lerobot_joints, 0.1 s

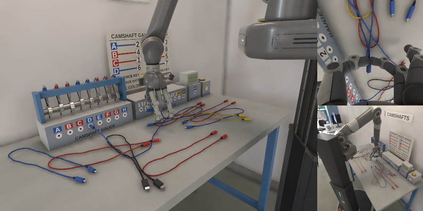R joints 43 56 25 115 -70 27 -106, 486 -158 927, 0 0 -100, -66 75 0, 0, tips 0 -13 158, 30 95 176, 0 8 160, -30 95 176. Torso joints 986. Base. Camera 230 698 1255, 25 -91 -33, -97 -25 -4
{"j1.pos": 43.5, "j2.pos": 56.3, "j3.pos": 25.5, "j4.pos": 115.4, "j5.pos": -70.1, "j6.pos": 26.9, "j7.pos": -106.0, "grip.pos": 0, "thumb_x.pos": 0.0, "thumb_y.pos": -13.1, "thumb_z.pos": 157.8, "index_x.pos": 30.3, "index_y.pos": 94.5, "index_z.pos": 175.9, "middle_x.pos": 0.0, "middle_y.pos": 7.7, "middle_z.pos": 160.0, "ring_x.pos": -30.3, "ring_y.pos": 95.1, "ring_z.pos": 176.2, "t1.pos": 986.3, "forward.pos": 0.0, "left.pos": 0.0, "turn_left.pos": 0.0}

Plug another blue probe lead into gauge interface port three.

{"j1.pos": 44.7, "j2.pos": 55.4, "j3.pos": 23.3, "j4.pos": 115.9, "j5.pos": -67.0, "j6.pos": 24.1, "j7.pos": -91.6, "grip.pos": 0, "thumb_x.pos": 0.0, "thumb_y.pos": -6.2, "thumb_z.pos": 153.8, "index_x.pos": 30.3, "index_y.pos": 95.0, "index_z.pos": 175.6, "middle_x.pos": 0.0, "middle_y.pos": -3.3, "middle_z.pos": 153.0, "ring_x.pos": -30.3, "ring_y.pos": 94.9, "ring_z.pos": 176.3, "t1.pos": 985.5, "forward.pos": 0.0, "left.pos": 0.0, "turn_left.pos": 0.0}
